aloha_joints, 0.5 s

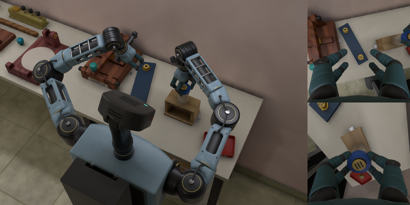R joints 100 7 -84 64 -85 101 -96, 527 0 190, 0 0 -100, 90 -43 0, 34, tips 20 -24 130, 19 26 131, -19 29 131, -19 -27 131. L joints 100 60 -67 113 -91 97 -50, 491 226 281, 42 -10 -90, -22 -98 0, 51, tips 19 34 131, 19 -34 131, -19 -34 131, -19 34 131. Torso joints 615. Base. Camera -400 -366 1399, 53 29 -80, 47 -88 -1
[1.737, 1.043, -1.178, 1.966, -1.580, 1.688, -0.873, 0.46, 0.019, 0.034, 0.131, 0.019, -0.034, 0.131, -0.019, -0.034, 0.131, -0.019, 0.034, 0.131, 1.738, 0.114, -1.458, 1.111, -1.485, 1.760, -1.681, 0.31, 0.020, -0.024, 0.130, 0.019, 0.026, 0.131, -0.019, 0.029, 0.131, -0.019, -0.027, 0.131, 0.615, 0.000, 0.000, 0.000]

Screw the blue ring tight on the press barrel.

[1.740, 1.044, -1.175, 1.969, -1.577, 1.692, -0.870, 0.46, 0.019, 0.034, 0.131, 0.019, -0.035, 0.131, -0.019, -0.034, 0.131, -0.019, 0.034, 0.131, 1.769, 0.122, -1.502, 1.122, -1.437, 1.735, -0.346, 0.18, 0.019, -0.012, 0.127, 0.019, 0.004, 0.123, -0.019, 0.006, 0.124, -0.019, -0.006, 0.125, 0.614, 0.000, 0.000, 0.000]
